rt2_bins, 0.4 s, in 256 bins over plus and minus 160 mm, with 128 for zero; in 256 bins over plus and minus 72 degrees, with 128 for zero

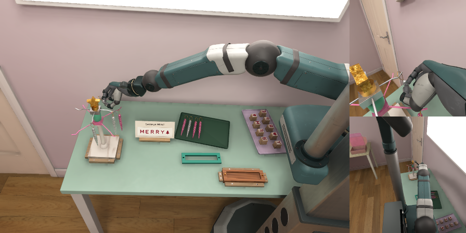R 181 831 193, -42 56 -71, 81 58 -3, 1, tips 18 34 107, 19 57 108, 7 44 68. Base. Camera -490 537 872, 69 2 -72, 9 -99 6

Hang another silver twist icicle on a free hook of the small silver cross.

0 124 127 123 128 128 129 255 128 128 128 128 128 128 128 128 128 128 128 128
